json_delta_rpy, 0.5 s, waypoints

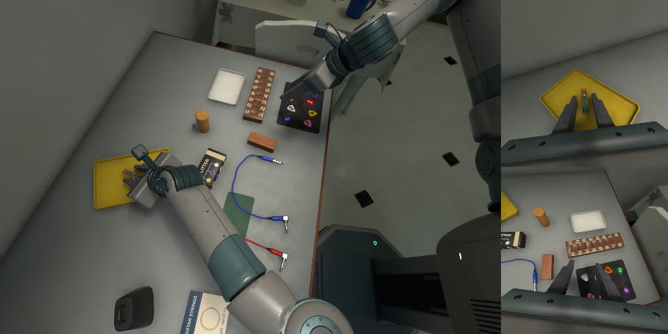R 496 -485 876, 43 -23 -87, -46 -89 1, 50. L 900 -205 768, 69 -26 -67, -36 -93 0, 35. Camera 606 20 1388, -3 -43 -90, -99 -11 9

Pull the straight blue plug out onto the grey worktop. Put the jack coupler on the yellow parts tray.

{"left": {"position": {"x": -34.7, "y": 14.0, "z": 89.5}, "rotation": {"roll": -0.2, "pitch": -0.2, "yaw": 0.1}, "grip": 0.39}}
